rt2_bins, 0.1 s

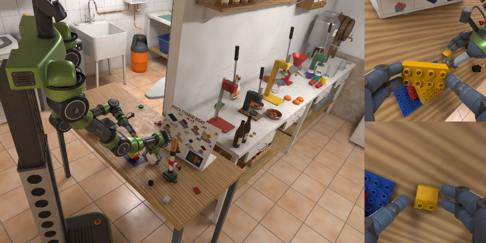R 516 38 26, 0 0 -100, 83 -56 0, 44, tips 0 -31 145, 12 30 146, -12 30 146. L 431 190 137, 51 -39 -76, -10 -91 40, 57, tips 0 36 145, 12 -38 146, -12 -38 146. Base. Camera 121 -1158 1259, 35 74 -58, 93 -35 12

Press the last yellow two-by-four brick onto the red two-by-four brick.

0 128 128 128 128 128 128 165 128 128 128 128 128 128 128 128 128 128 128 128 128 128 128 170 128 128 128 128 128 128 128 128 128 128 128 128
